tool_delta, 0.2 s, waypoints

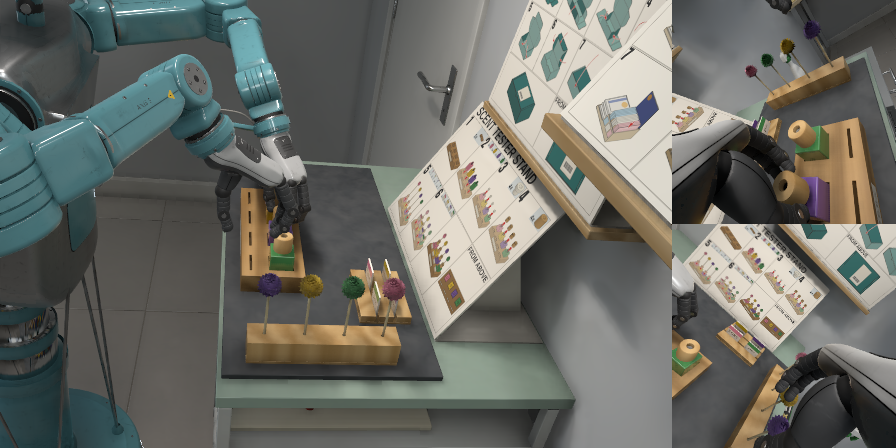R -51 502 802, 1 100 0, 100 -1 9, 50, tips 15 14 125, 23 79 125, 7 79 126. L -17 613 1031, -1 100 1, -70 -1 71, 34, tips 14 -22 124, 23 -71 125, 6 -71 125. Base. Camera 715, 7 52 85, 99 -13 0

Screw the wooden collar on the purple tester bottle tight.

R500500500t500499500i500500500m500500500 L499499500500500447501t501500500i500499500m500500500 B500500500
